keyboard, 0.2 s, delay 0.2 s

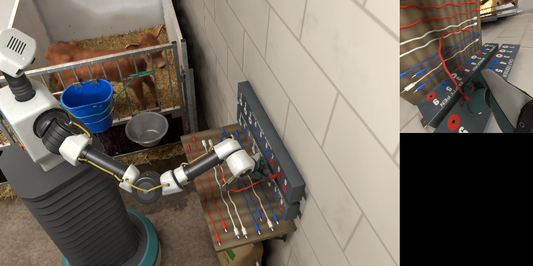R 182 1139 800, 71 70 -8, -25 35 90, 8, tips 15 31 124, 15 65 126, 7 44 67, -10 42 59, -22 40 54. Base. Camera 1350, -4 74 67, 100 5 0

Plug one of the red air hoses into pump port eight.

> x8 thumb 0 3 0 index 1 -3 0 middle 0 0 2 ring 0 0 1
